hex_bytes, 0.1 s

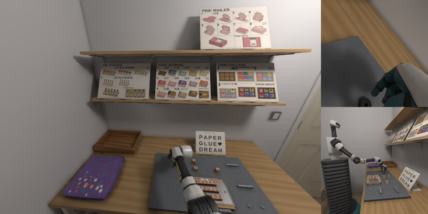R 110 701 612, 0 100 0, -31 0 95, 19, tips 15 23 124, 15 70 125, 6 43 74, -10 40 66, -21 39 59. Base. Camera 757, 0 37 93, 100 0 0

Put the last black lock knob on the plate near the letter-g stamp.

800808814800800800CE9800800800800800800800800800800800800800800800800800800
